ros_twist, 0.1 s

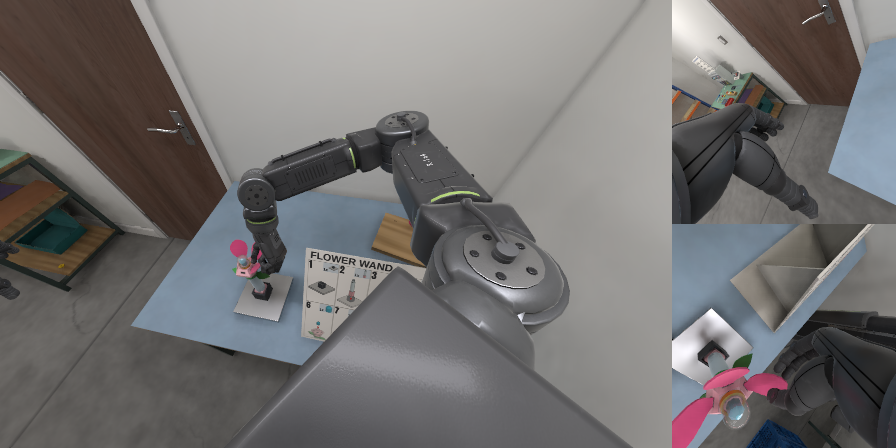R 424 -106 254, 27 59 -76, -78 -32 -54, 18, tips 12 24 104, 19 54 105, 5 55 105, -8 34 49, -18 34 44. L 575 198 425, 0 0 -100, -100 0 0, 81, tips 13 10 103, 18 -89 104, 3 -90 105, -11 -90 102, -24 -88 86. Base. Head -44 51. Camera 109 -53 741, 44 -44 -78, -70 -72 0

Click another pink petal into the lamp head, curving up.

right_twist: {linear: {x: -0.010, y: -0.028, z: 0.031}, angular: {x: 0.00, y: 0.00, z: 0.00}}
right_gripper: {position: 0.021}
right_thumb: {thumb_x: 0.000, thumb_y: 0.000, thumb_z: 0.000}
right_index: {index_x: 0.010, index_y: -0.008, index_z: 0.001}
right_middle: {middle_x: 0.000, middle_y: 0.000, middle_z: 0.000}
right_ring: {ring_x: 0.000, ring_y: 0.000, ring_z: 0.000}
right_little: {little_x: -0.008, little_y: 0.004, little_z: 0.020}
left_twist: {linear: {x: 0.000, y: 0.000, z: 0.000}, angular: {x: 0.00, y: 0.00, z: 0.00}}
left_gripper: {position: 0.081}
left_thumb: {thumb_x: 0.000, thumb_y: 0.000, thumb_z: 0.000}
left_index: {index_x: 0.000, index_y: 0.000, index_z: 0.000}
left_middle: {middle_x: 0.000, middle_y: 0.000, middle_z: 0.000}
left_ring: {ring_x: 0.000, ring_y: 0.000, ring_z: 0.000}
left_little: {little_x: 0.000, little_y: 0.000, little_z: 0.000}
cmd_vel: {linear: {x: 0.000, y: 0.000}, angular: {z: 0.00}}
head: {pan: 0.00, tilt: 0.00}
